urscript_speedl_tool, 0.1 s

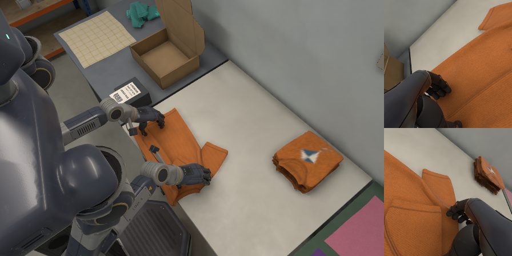R -85 1031 445, 0 100 0, 91 0 42, 84, tips 15 -5 123, 21 93 125, 4 94 125, -13 94 122, -27 91 108. L -245 1029 676, 0 100 0, -86 0 -51, 55, tips 15 -10 124, 21 -80 125, 4 -80 125, -13 -81 122, -28 -83 109. Base. Camera 1046, -7 83 55, 100 8 0

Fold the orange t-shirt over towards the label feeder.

speedl(in_tool([-0.001, -0.010, 0.001, 0.00, 0.00, -0.03]), a=5) # right
rq_move(8) # right
set_thumb([-0.001, -0.012, 0.002]) # right
set_index([-0.005, 0.015, 0.000]) # right
set_middle([-0.002, 0.015, 0.000]) # right
set_ring([0.000, 0.012, 0.000]) # right
set_little([-0.001, 0.011, -0.004]) # right
speedl(in_tool([0.000, 0.006, -0.004, 0.00, 0.00, 0.00]), a=5) # left
rq_move(89) # left
set_thumb([0.000, 0.000, 0.000]) # left
set_index([0.000, -0.009, 0.000]) # left
set_middle([0.000, -0.020, 0.000]) # left
set_ring([0.000, -0.010, 0.000]) # left
set_little([0.000, 0.000, 0.000]) # left
set_base([0.000, 0.000, 0.00])
